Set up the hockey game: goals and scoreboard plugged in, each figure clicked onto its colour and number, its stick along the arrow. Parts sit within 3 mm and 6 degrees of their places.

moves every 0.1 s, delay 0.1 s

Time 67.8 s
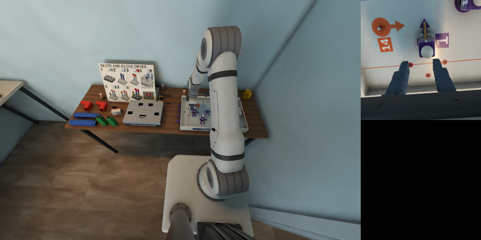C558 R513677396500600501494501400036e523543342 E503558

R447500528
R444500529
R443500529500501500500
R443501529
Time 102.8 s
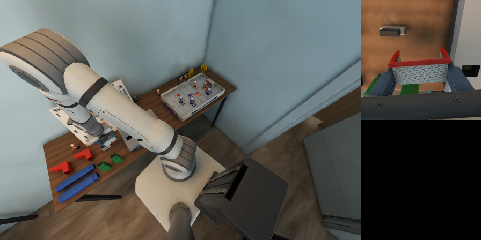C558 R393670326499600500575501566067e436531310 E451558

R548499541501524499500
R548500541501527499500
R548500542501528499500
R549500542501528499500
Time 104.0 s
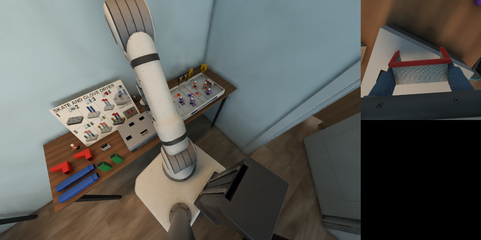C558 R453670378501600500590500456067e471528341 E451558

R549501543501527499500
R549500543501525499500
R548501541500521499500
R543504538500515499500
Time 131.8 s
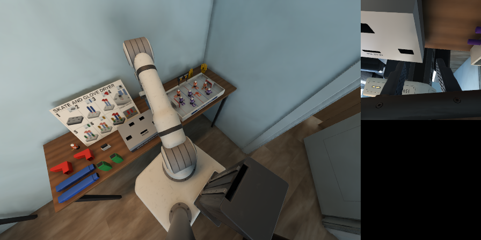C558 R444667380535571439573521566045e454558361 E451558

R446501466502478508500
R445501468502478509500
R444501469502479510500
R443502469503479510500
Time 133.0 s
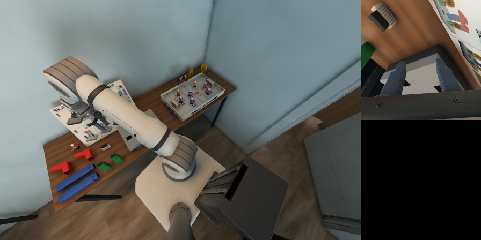C558 R370669342532594486481521596045e418555321 E451558

R438501473503484514500
R437501474503485514500
R436501475503487514500
R436501475503489513500
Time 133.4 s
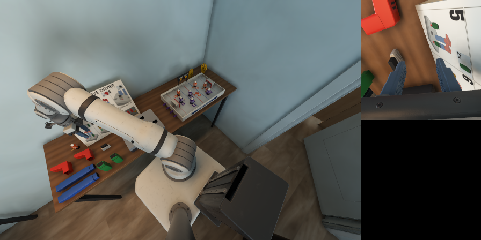C558 R344669330515599496457511590045e410562311 E451558

R440503476503491512500
R448508480502493510500
R462512486501496507500
R478515493501498504500
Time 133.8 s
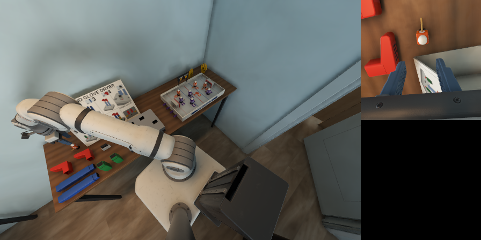C558 R322672321502600500447501585045e404573305 E451558

R491513498
hold
hold
hold
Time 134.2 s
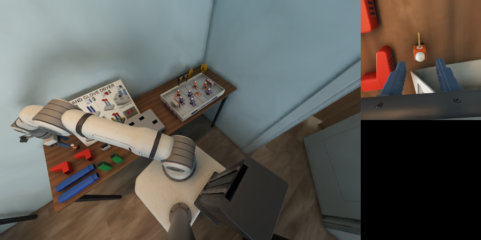C558 R320675320500600500446500584045e402577305 E451558

R500500500
hold
hold
R501506499
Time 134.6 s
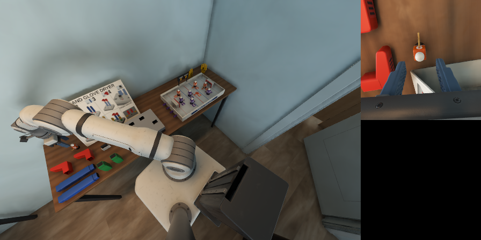C558 R320676320500600500446500584045e402577305 E451558

R502513499
R502523498
R502528498
R501527499
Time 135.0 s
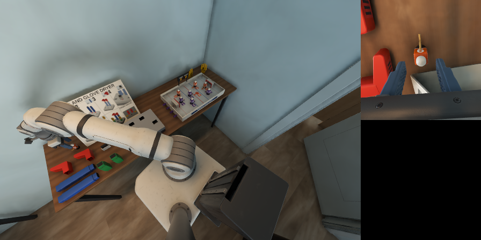C558 R321685320501600500446500584045e401581305 E451558

R500521500500500501488
R500516500
R501512500
hold
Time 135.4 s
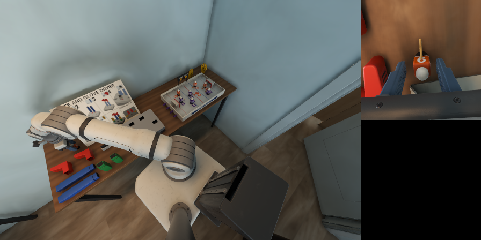C558 R321692320500600500446500584036e400586305 E451558

R500501500
R500499500500500500467
hold
hold
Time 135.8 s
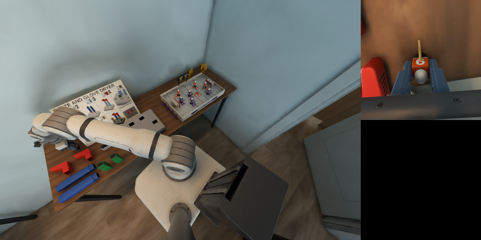C558 R320692320500600500446500584023e400586305 E451558

hold
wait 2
R500491500
R500480500
R500465500
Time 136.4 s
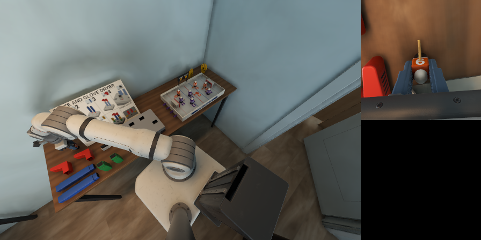C558 R320688320500600500446500584023e400584305 E451558

R501455500
R503449501
R508452504
R521462512
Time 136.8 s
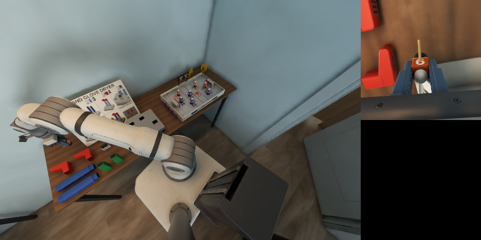C558 R322669321499600500446499584023e405570305 E451558

R535475520
R548487527
R555495532
R558499533500499499500
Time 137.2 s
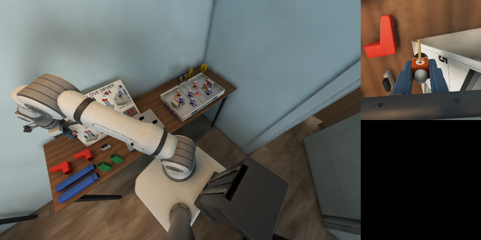C558 R340662331499600500446499584023e415553310 E451558

R558499533
R557500533
R557500533500499500500
R557500533
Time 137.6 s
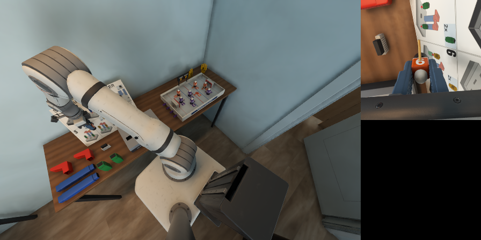C558 R367662347499600500445500583023e428541317 E451558

R558499532500499499500
R558499532500499499500
R557500533
R557500533500499500500
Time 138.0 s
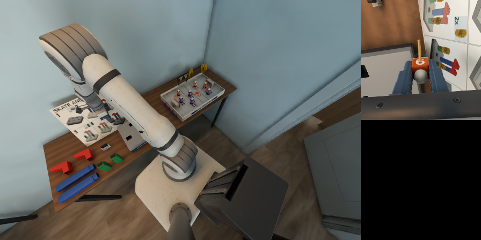C558 R388662359500600500444500583023e440534324 E451558

R557500533
R557500533500499499500
R557499533500499499500
R557500533
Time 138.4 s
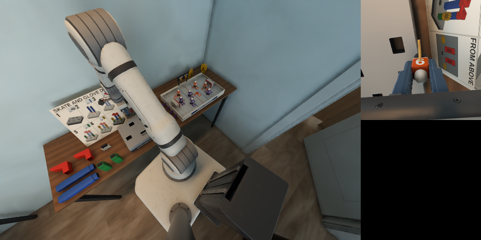C558 R415662375499600499443500582023e453530332 E451558

R557499533500499500500
R558500533
R558500533
R557500533501499499500
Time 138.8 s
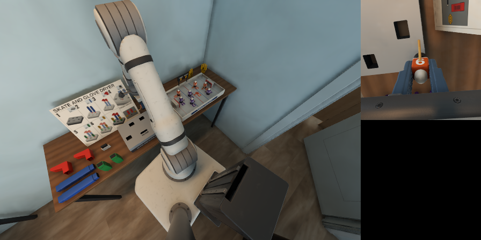C558 R436662387499600499442500581023e465529339 E451558

R557499533
R557500534500499499500
R557500534
R557500534500499500500
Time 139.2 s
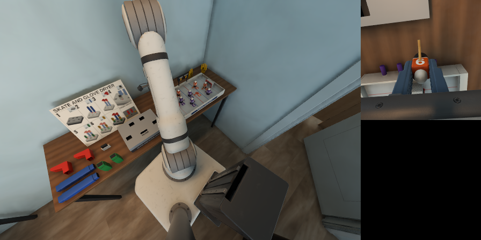C558 R460662401500600499441500581023e478531346 E451558

R557500533
R558500533
R558500533500499499500
R557499533
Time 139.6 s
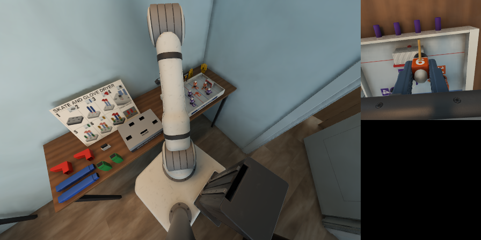C558 R484662415499600499440500580023e491535353 E451558

R557500533
R557500534501499500500
R557500533
R556500532
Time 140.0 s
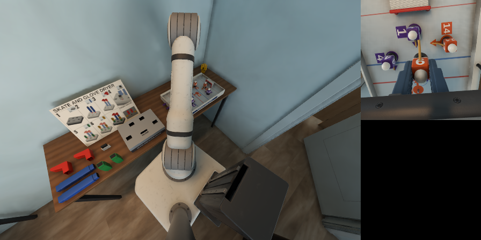C558 R508662429499600499439500579023e503542360 E451558

R554502531
R547508528
R538516523
R524526514
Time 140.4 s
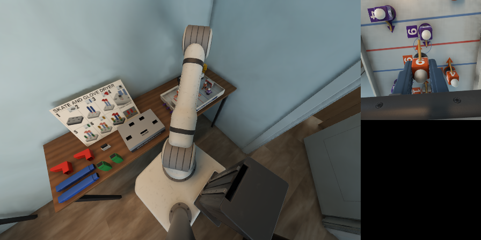C558 R528665441499600499439500579023e514553367 E451558

R512533507
R504530502
R501521501
R500510500
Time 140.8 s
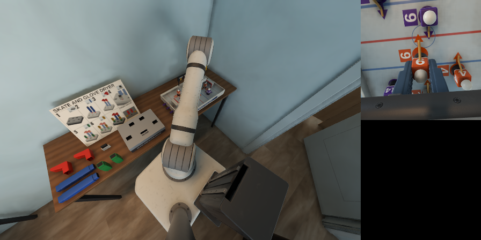C558 R532677443500600500439500579023e517561371 E451558

hold
hold
hold
R500500500
R502501500
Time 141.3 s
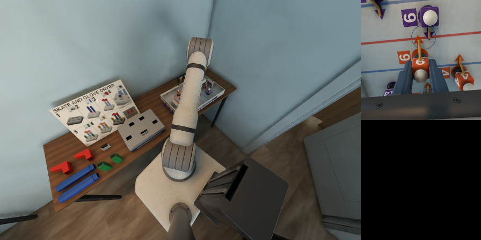C558 R532678443500600500439500579023e517562372 E451558

R503503500500499500500
R503504500
R501505500
R500505500
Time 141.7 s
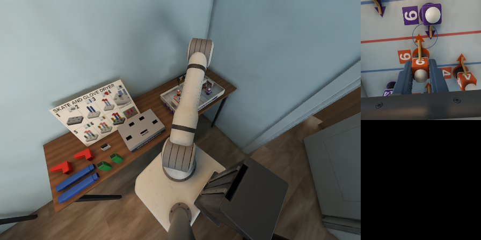C558 R533680443500600500438500579023e517563372 E451558

R499506500
R500506500
R500506500
R500505500
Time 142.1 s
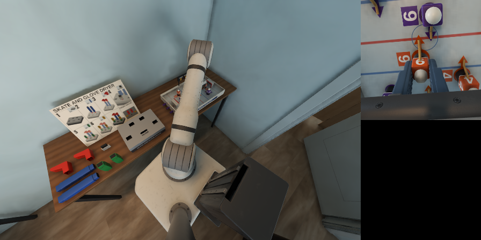C558 R533682443500600500438500579023e517565373 E451558

R500505500
R500505500
R500506500
R500508500
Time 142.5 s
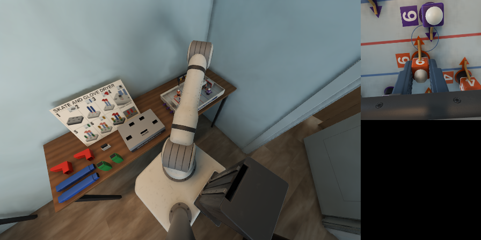C557 R533683443500600500438500579023e517565374 E451558

R500510500
R500501501500500500500
hold
hold
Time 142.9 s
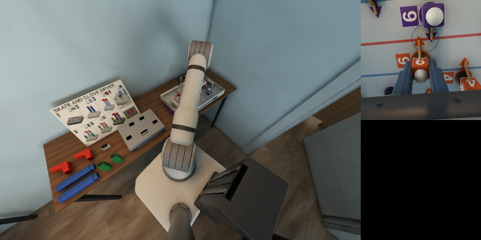C558 R533683443500600501438500579023e517565373 E451558

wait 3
R500500500499500500500
hold
R500499500
hold
hold
R500499500499500500513
hold
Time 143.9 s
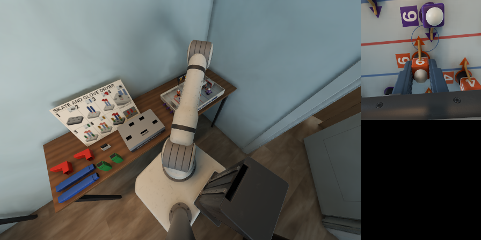C558 R533683443500600500438500579023e517565373 E451558

hold
R500500500
hold
hold
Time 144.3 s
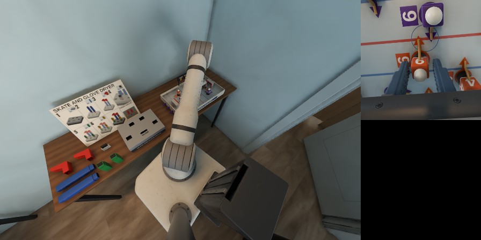C558 R533683443500600500438500579036e517565373 E451558

R500496500
R500488500
R500475500
R500462500
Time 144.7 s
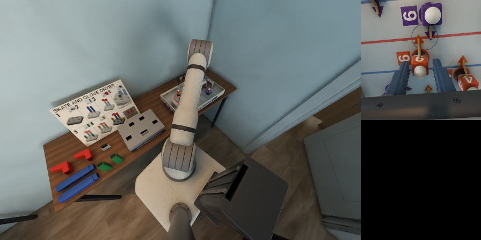C558 R533678443500600500438500579036e517562372 E451558

R500454499500500500540
R500453499500500500540
R501461500500500501540
R501472501500500501540
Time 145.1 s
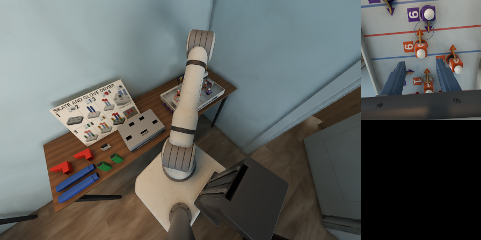C558 R533658443499600500438500579059e516552366 E451558

R500485500500500500540
R499493500500500500540
R499499500500500500538
hold
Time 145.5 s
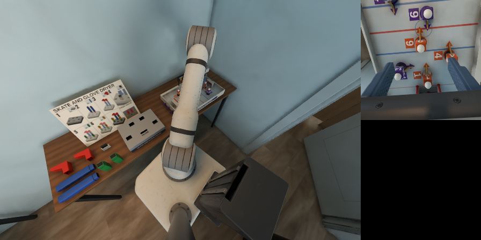C558 R533655443500600500438500579090e515550365 E451558

hold
hold
hold
hold
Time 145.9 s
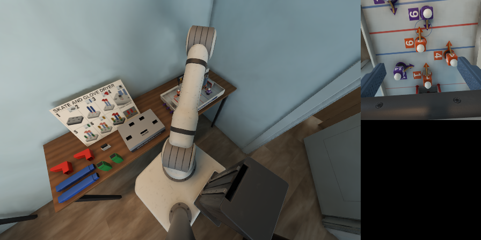C558 R533656443500600500438500579110e515550365 E451558

hold
hold
hold
hold
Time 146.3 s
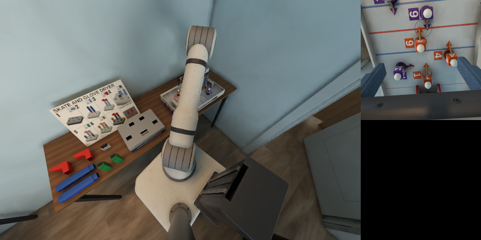C558 R533656443500600500438500579110e515550365 E451558

hold
hold
hold
hold
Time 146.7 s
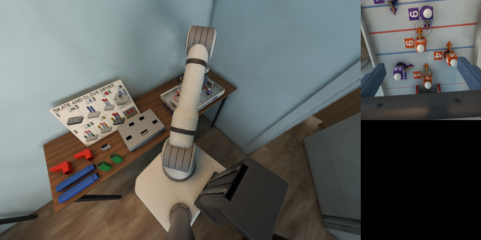C558 R533656443500600500438500579110e515550365 E451558

done
